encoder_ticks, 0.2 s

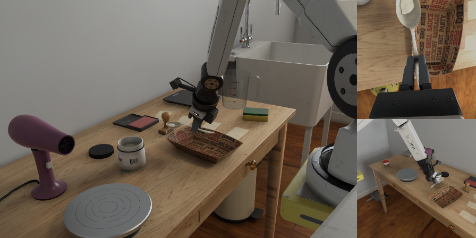R joints 35 50 103 -66 -2 28, 551 -301 124, 40 -25 -88, 2 -96 28, 7. Camera 87 416 501, 55 -75 -38, -81 -58 -3
2445,2616,3215,1292,2028,2363,7

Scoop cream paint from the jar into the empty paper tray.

2502,2619,3241,1585,1995,2038,4
